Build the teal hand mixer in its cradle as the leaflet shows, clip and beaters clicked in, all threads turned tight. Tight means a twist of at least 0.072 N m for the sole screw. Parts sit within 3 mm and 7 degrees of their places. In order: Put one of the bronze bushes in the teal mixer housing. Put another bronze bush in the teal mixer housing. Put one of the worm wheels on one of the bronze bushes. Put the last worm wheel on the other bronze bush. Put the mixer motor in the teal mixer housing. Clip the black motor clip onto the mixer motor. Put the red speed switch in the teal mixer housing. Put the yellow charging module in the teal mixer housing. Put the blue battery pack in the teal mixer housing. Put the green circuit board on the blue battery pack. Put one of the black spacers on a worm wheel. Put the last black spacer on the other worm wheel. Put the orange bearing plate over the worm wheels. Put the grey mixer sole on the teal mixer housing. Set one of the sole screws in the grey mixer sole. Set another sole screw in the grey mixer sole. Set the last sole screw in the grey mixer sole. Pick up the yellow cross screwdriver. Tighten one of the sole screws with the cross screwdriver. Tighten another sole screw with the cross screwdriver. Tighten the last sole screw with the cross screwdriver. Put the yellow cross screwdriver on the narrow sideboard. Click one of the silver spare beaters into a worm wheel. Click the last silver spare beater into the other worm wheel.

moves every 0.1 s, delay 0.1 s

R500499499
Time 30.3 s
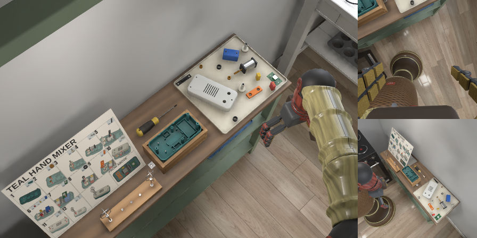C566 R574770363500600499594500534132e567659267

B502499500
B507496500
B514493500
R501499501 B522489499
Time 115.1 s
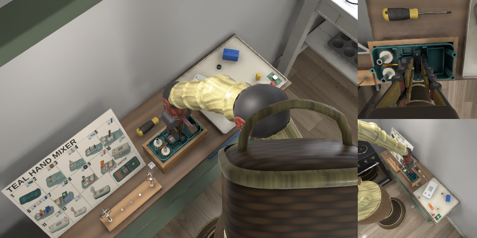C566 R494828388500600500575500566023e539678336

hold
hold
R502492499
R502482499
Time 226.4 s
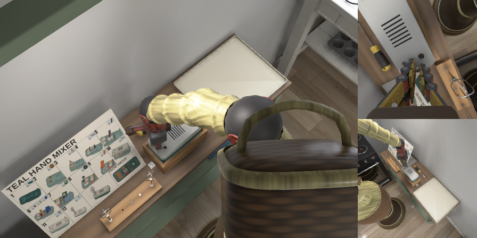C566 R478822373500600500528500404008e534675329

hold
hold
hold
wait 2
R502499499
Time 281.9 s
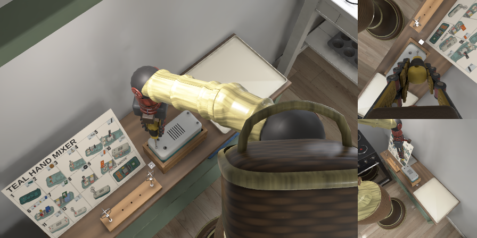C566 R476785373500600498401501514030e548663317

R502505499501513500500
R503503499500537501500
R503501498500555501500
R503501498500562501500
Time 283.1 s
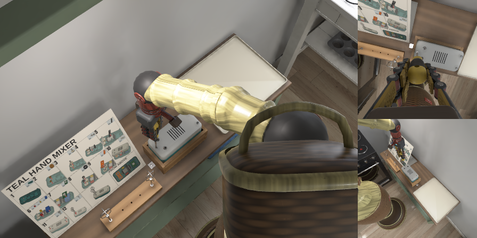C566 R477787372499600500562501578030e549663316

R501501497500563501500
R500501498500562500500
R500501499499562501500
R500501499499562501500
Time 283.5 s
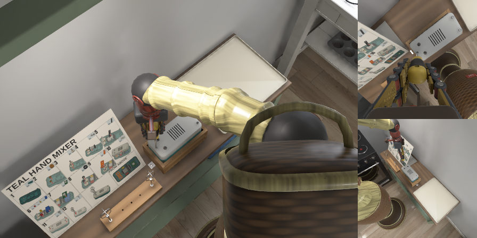C566 R476787371500600502600500501030e549663316

R500501499500563501500
R500501499500563501500
R501501500500563501500
R501501501500562501500
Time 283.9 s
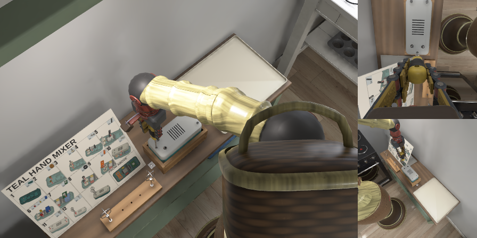C566 R476787371501600501564500423030e548663316

R501501501500562501500
R501501501500563501500
R502499501500550501500
R502494500500526501500
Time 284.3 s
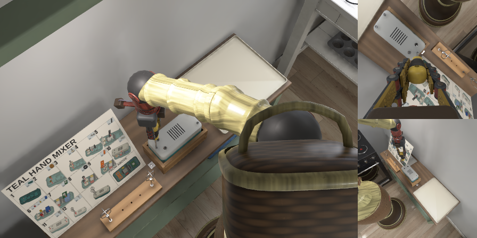C566 R475787372502600500492500400030e547664317

R502492499501494501500
R501492498501464500500
R502496497501446499500
R502497497501439499500
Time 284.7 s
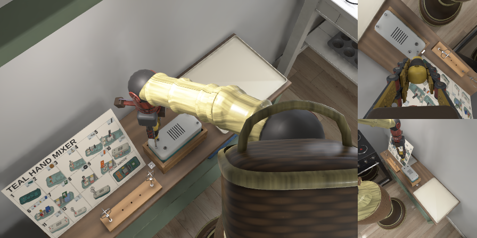C566 R475785372501600501502500400030e548663316

R503498498500438500500
R503498498500438500500
R503498498500439500500
R503498499501439499500
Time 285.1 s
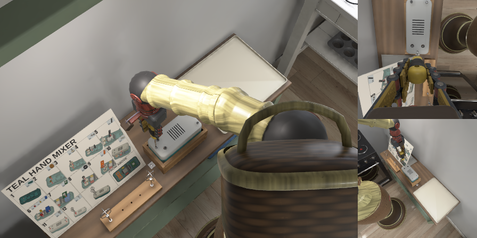C566 R476785371500600501579501438030e549663316

R503498499501438499500
R504499499501438499500
R504498500500438500500
R503498501500438500500
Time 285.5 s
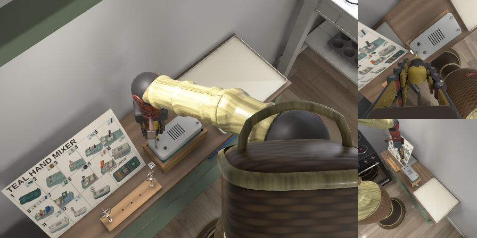C566 R477785371500600502598500522030e550663315

R503498501501438500500
R502498500501438499500
R502498500501438499500
R501498501501438499500
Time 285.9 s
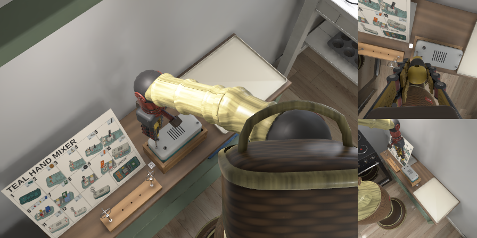C566 R477785372499600500545500589030e550663315

R502498501501438500500
R501498501501438500500
R501498501501438500500
R500498501501438499500
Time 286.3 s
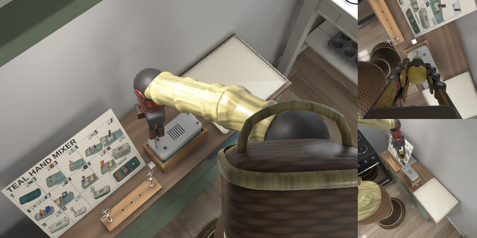C566 R477785372499600500459500591030e550663316

R500498501501438499500
R500498500500438499500
R500499499500451500500
R501498499500475500500
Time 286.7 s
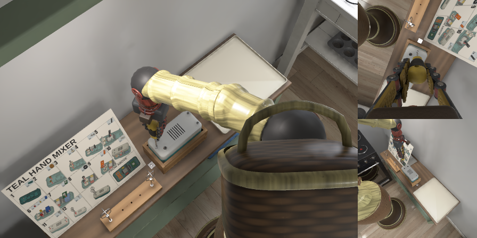C566 R476785373500600499404501527030e549663317

R502498499
R502498499500499501500
hold
hold
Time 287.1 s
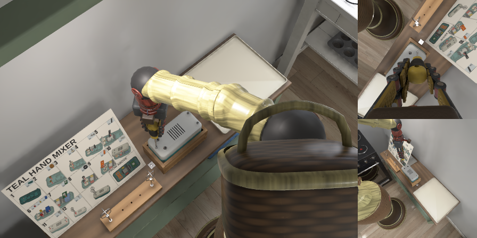C566 R476785373500600499401500514030e548663317

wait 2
R501500499500500499500
R501503499
R501506499500504500500
R502504499500525501500
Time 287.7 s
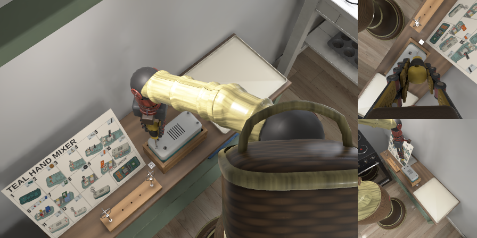C566 R476786373501600498401501514030e548664317

R503502499500547501500
R503501499500559501500
R503501499500562501500
R502501499500563501500
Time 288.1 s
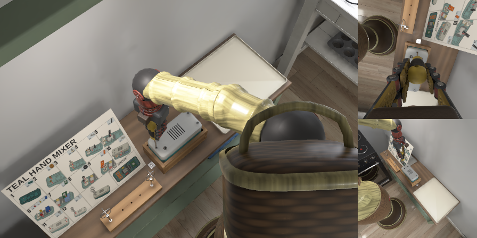C566 R476787373499600499416500555030e548664317

R502501499500563501500
R502501498500563501500
R502501498500563501500
R501501498500562501500
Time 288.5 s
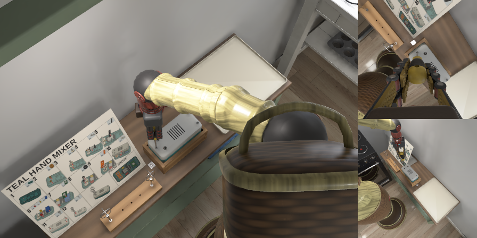C566 R477787372499600500501500600030e549663316

R501501498500562501500
R501501498501563501500
R501501498501563501500
R501501498500563500500
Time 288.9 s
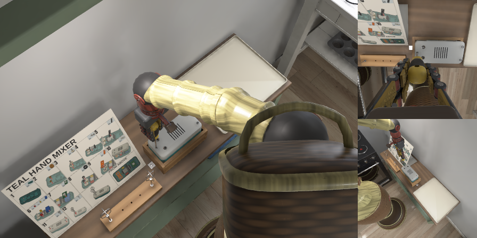C566 R477787372499600501571500571030e549663316

R501501499500563501500
R501501499500563501500
R501501499500562501500
R500501500500562501500
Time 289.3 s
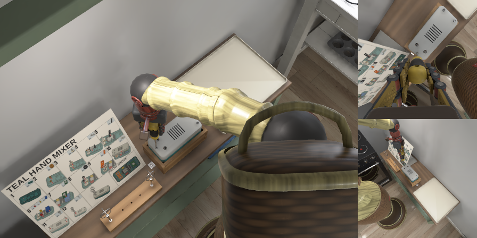C566 R476787371501600502598500478030e548663316

R500501500500563501500
R500501500500563501500
R501501500500563501500
R501501501500563501500
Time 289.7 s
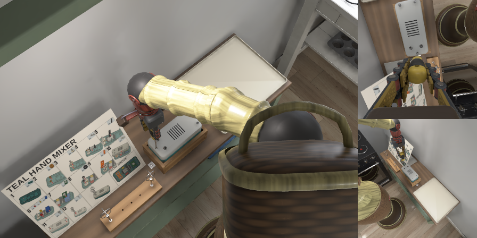C566 R476787372502600501554500416030e547664317

R501500501500559501500
R501496500501538500500
R502492500501511500500
R502491499501478500500
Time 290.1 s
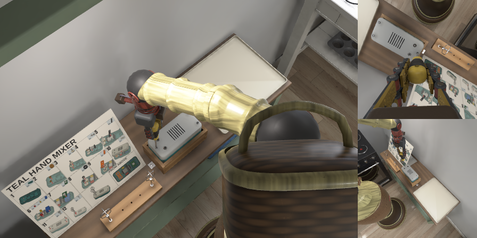C566 R475787372503600499474500404030e546664318

R502494498501453500500
R502497497500441500500
R502498497500439500500
R502498498500438500500
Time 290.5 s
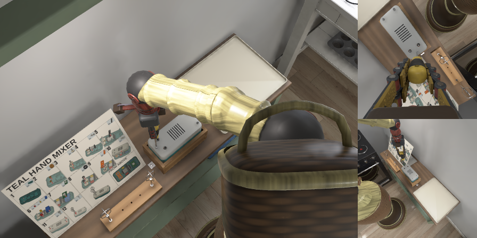C566 R476785372502600501523501403030e548663316

R503498499500438499500
R503498499500438499500
R503498499500438499500
R503498499500438500500
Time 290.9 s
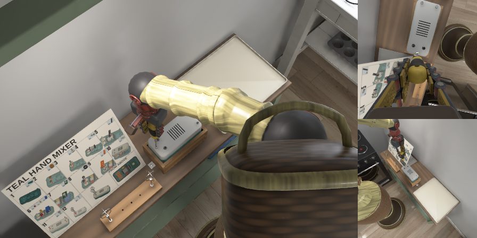C566 R476785371501600502590500456030e549663315

R503498499500439500500
R503498500501439500500
R503498501501438499500
R503498501501438499500
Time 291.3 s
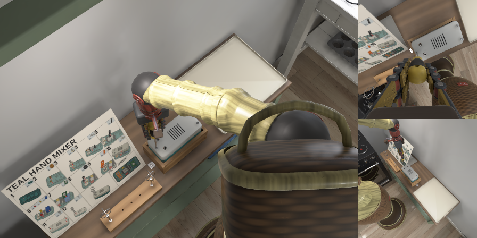C566 R477785371499600502591500542030e550663315

R502498501500438499500
R502498501500438500500
R501498501500438500500
R501498500501438500500
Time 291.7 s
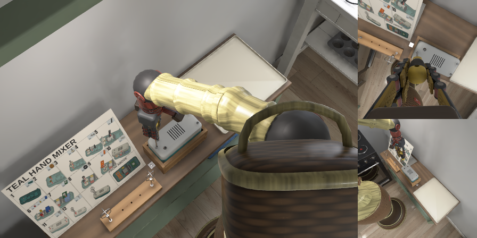C566 R477785372499600500536500593030e550663315

R501498500501438499500
R501498500501438499500
R500498501500438500500
R500499500500438500500
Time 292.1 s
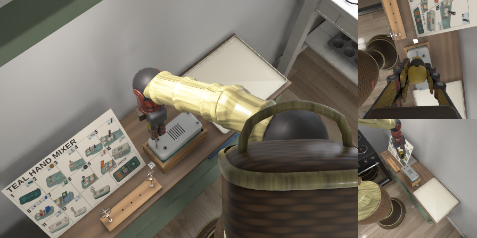C566 R477785372499600499441500581030e549663316

R501499500500442500500
R501498499501462500500
hold
R501497499500497500500
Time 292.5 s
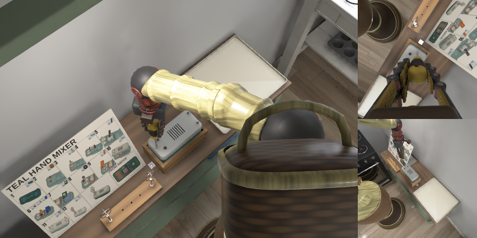C566 R476785373500600498402501521030e548664317

R502498499
hold
hold
hold
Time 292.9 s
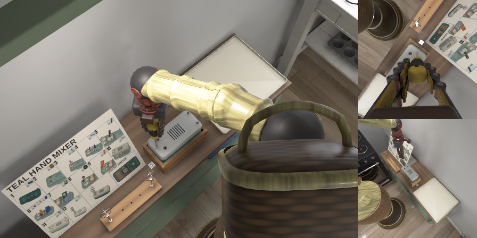C566 R476785373500600498401501515030e548664317

hold
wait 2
R501499499499500501500
R501500499
R502504499499500501500
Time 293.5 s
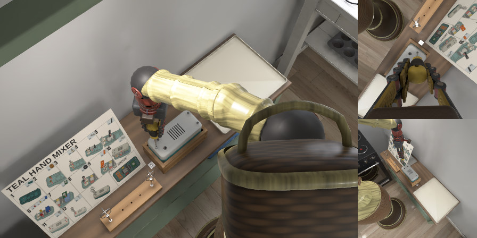C566 R476785373500600497401500515030e548664317

R502506499500504500500
R502504499500525500500
R503501499499547501500
R503501499499559501500e500497501
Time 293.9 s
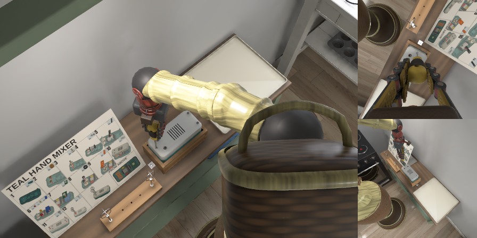C566 R476787373499600497407500537030e548664318

R503501498500562501500
R502501498500563500500
R502501498499562501500
R502501498499562501500
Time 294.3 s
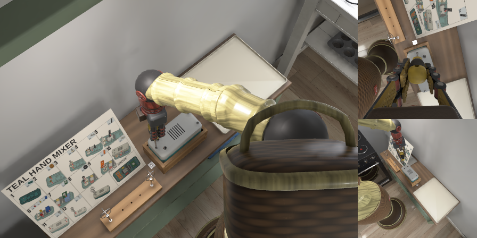C566 R477787372497600499469500595030e549663317

R502501498500562501500
R502500498500563501500
R501500498500562501500
R501500498500562501500
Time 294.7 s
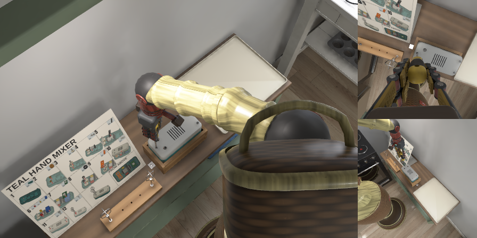C566 R477787372497600502554500584030e550662316

R501500498500562501500
R501500499500563501500
R501501499500562501500
R501501499500562501500
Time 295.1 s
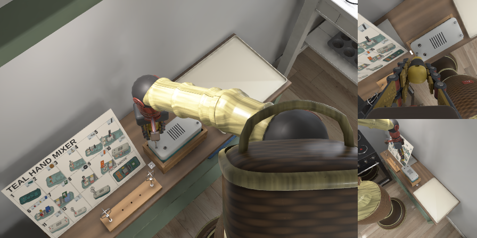C566 R476787371499600503598500522030e549662315

R501501499500562501500
R500500499500562500500
R500501500500562500500
R501501500500563501500
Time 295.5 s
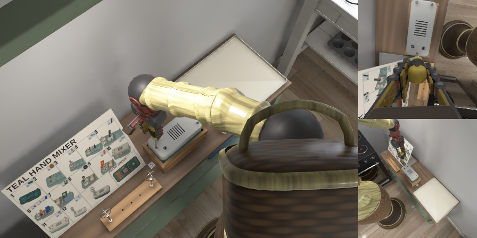C566 R476787371503600503572500430030e547663316

R502501500500563501500
R502501500500562501500
R501500500500558500500
R501496500500538500500
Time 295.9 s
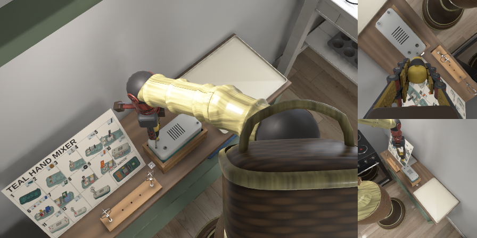C566 R476787372503600500491500400030e546664318

R502492499500511500500
R502491498500478500500
R503494498501453500500
R502497498501441500500
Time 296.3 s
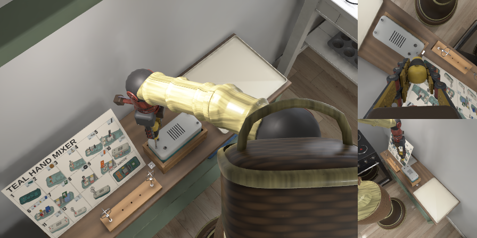C566 R476785372504600500491500400030e547663317

R502498498500439500500
R502498498500438499500
R503498499501438499500
R503498499501438500500
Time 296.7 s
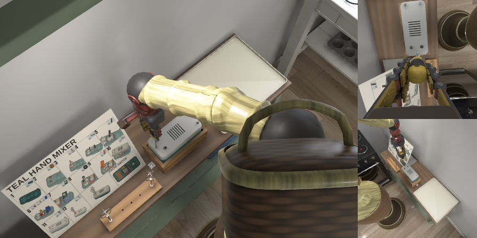C566 R476785371503600502563500422030e548663316

R503498498500438500500
R503498499500438499500
R503498500501438499500
R503498500501438500500
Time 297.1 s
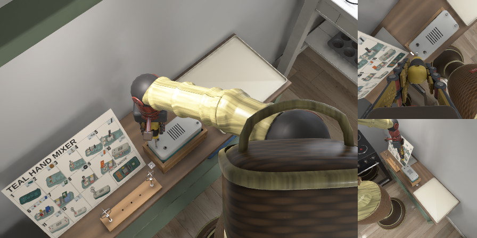C566 R477785371500600504599500510030e550662315

R503498500500438500500
R503498500501438499500
R502498501501438499500
R501498501501438499500
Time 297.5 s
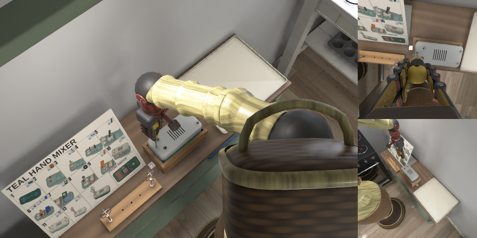C566 R477785372497600502555500584030e551662315

R501499501500438500500
R501499501501438500500
R501498500501438500500
R501497500501438499500
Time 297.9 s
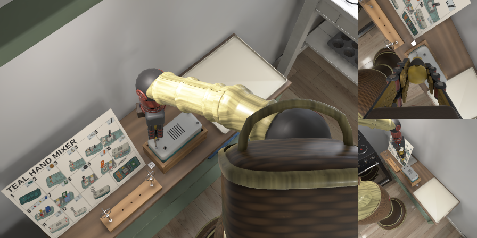C566 R477785372496600499470500595030e550662316

R501498500501438499500
R500498500501438500500
R500498500500442500500
R501498499500463500500
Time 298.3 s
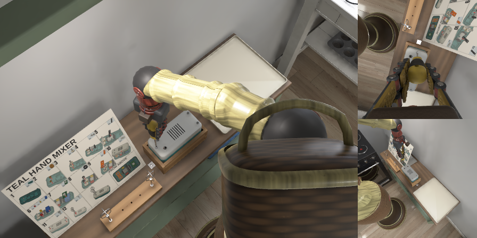C566 R476785372499600497407500537030e549663317

R501498499500486500500
R502498499
hold
hold
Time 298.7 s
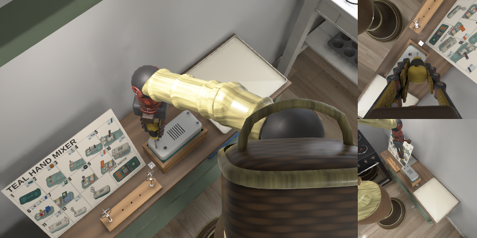C566 R476785372500600497401500516030e548663317

R501499500500501500500
R501501500500502500500
R501504500500500500500
R502506499500502501500
R502504499500522501500
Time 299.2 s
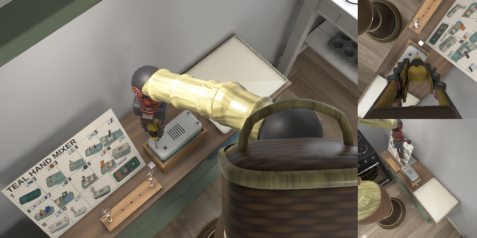C566 R476786373500600497401500517030e547663318

R503501499500546501500
R503501499499559501500
R503501499499562501500
R502501499499563500500
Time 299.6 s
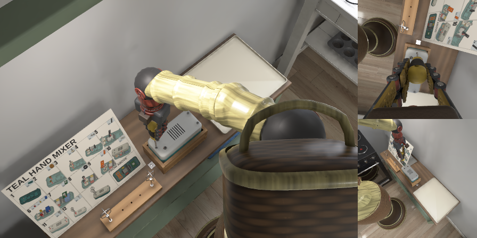C566 R477787373497600497423500564030e548663318

R502501498500563500500
R502501498500563501500
R502501498500562501500
R502501498500562501500
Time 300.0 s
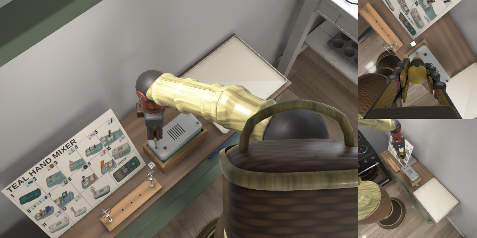C566 R477787372497600500501500600030e549663316

R501501498500563501500
R501501498500563501500
R501501498500562501500
R501501498500562501500
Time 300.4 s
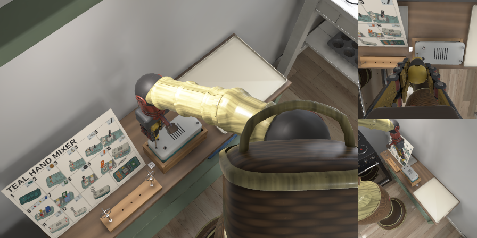C566 R477787372497600503579500562030e550662315

R501501498500563501500
R501501498499563501500
R501501499499562501500
R500501499499562501500
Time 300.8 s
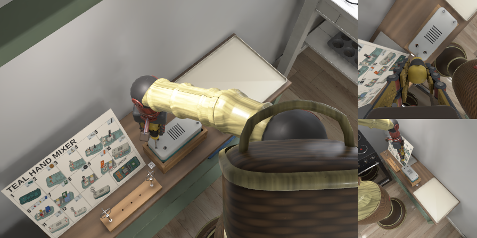C566 R476787371500600504599500489030e548663316

R500501499500563501500
R500501499500563501500
R501501500500562501500
R501501500500562501500
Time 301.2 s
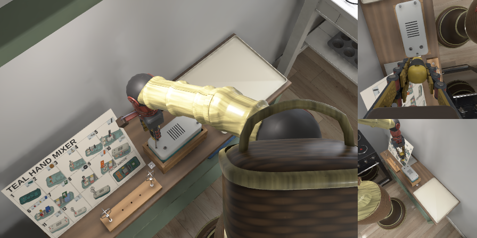C566 R476787372504600502545500411030e546664317

R501501501500558501500
R501501500500538501500
R502501500501516501500
hold
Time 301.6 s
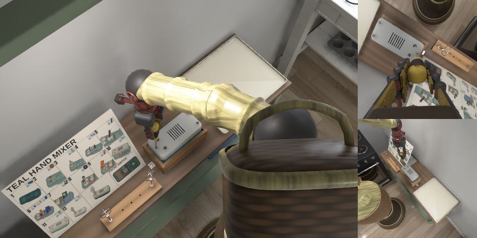C566 R475787372504600498472500404030e545664319

hold
R502496499
R502492499501496500500
R502491499501477500500
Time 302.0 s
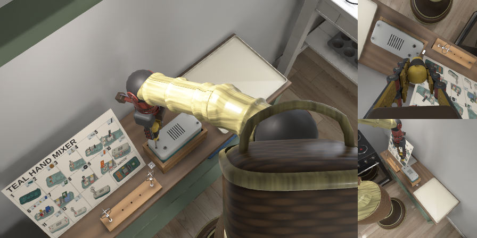C566 R476787372504600499469500405030e546664318

R503494497500456500500
R502497497500445500500
R502498498501443500500
R502498499501442499500
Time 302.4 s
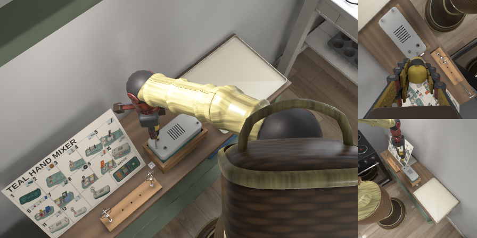C566 R476785372503600501520500402030e547663317

R503498499501442499500
R503498498500443499500
R503498498500443500500
R503498499500442500500
